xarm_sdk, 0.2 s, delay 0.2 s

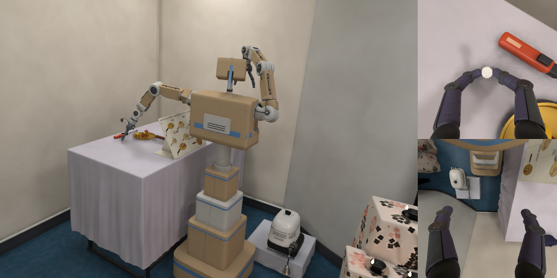R 282 34 1421, 0 0 -100, 0 100 0, 126, tips 0 -74 146, 0 74 147. L -121 831 935, -28 40 -87, 81 58 0, 17, tips 0 17 146, 0 -17 147. Base. Camera -1725 -909 1765, 81 49 -33, 53 -84 6
right.set_servo_cartesian([282.3, 34.3, 1421.3, -179.9, -0.1, -180.0])
right.set_gripper_position(850)
right.move_thumb(0.0, -74.4, 146.1)
right.move_index(0.0, 73.6, 146.7)
left.set_servo_cartesian([-120.8, 830.9, 935.1, -180.0, -29.2, 125.6])
left.set_gripper_position(117)
left.move_thumb(0.0, 16.8, 145.6)
left.move_index(0.0, -17.2, 146.5)
base.move(0.0, 0.0, 0.0)

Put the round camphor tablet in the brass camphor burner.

right.set_servo_cartesian([282.4, 34.2, 1421.3, -179.9, -0.1, -180.0])
left.set_servo_cartesian([-121.1, 830.6, 942.1, -180.0, -29.2, 125.6])
left.set_gripper_position(16)
left.move_thumb(0.0, 10.2, 143.1)
left.move_index(0.0, -6.3, 142.6)
base.move(0.2, 0.1, 0.0)
